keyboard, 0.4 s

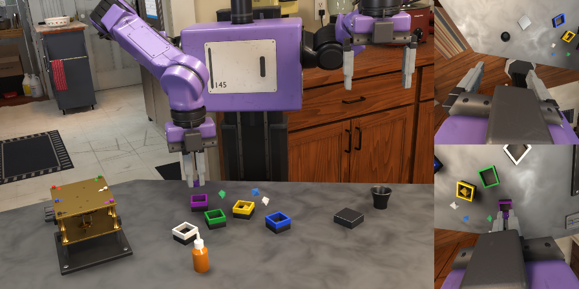R -75 391 832, 0 100 -1, -98 0 -18, 12. L 286 213 829, 0 100 0, -98 0 19, 94. Camera 459, -3 36 93, 100 8 0

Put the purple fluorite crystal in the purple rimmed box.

R> d1 f21 x12
